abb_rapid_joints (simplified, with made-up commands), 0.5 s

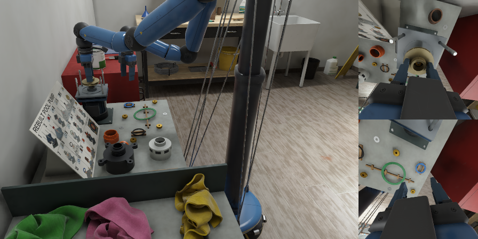R joints -5 8 106 1 -110 -46, 490 -175 193, 8 2 -100, 78 -63 5, 63. L joints -25 48 47 0 -95 43, 638 -45 228, 0 0 -100, 30 -95 0, 47. Torso joints 768. Base. Camera 49 1148 724, 10 -86 -50, -99 -12 1
T_ROB_R: MoveAbsJ [-5.4,8.4,106.0,0.5,-110.0,-45.7], v10, fine, tool0;
T_ROB_R: g_MoveTo 63.1;
T_ROB_L: MoveAbsJ [-24.9,48.4,47.0,0.2,-95.5,42.7], v10, fine, tool0;
T_ROB_L: g_MoveTo 46.9;
Set_torso [767.7];
Set_base [0.0,0.0,0.0];

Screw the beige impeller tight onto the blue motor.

T_ROB_L: MoveAbsJ [-24.9,48.6,46.7,0.2,-95.3,42.5], v10, fine, tool0;
T_ROB_L: g_MoveTo 32.9;
Set_base [0.1,0.0,0.0];
